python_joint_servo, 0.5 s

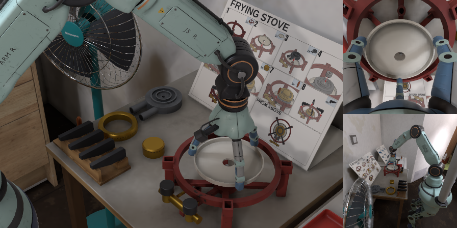R joints 16 30 96 4 47 -94, 494 -141 105, 1 1 -100, 25 97 1, 142, tips 0 -81 146, 71 40 146, -71 40 146. Torso joints 287. Base. Camera 4 -892 909, 34 72 -61, 90 -43 -1
arm.servo_j([0.280, 0.518, 1.675, 0.063, 0.825, -1.643])
arm.gripper.move(0.142)
arm.move_thumb(0.000, -0.081, 0.146)
arm.move_index(0.071, 0.040, 0.146)
arm.move_middle(-0.071, 0.040, 0.146)
torso.move(0.287)
base.move(0.000, 0.000, 0.000)

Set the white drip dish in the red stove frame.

arm.servo_j([0.275, 0.573, 1.705, 0.068, 0.740, -1.645])
arm.gripper.move(0.132)
arm.move_thumb(0.000, -0.071, 0.149)
arm.move_index(0.056, 0.032, 0.151)
arm.move_middle(-0.055, 0.032, 0.151)
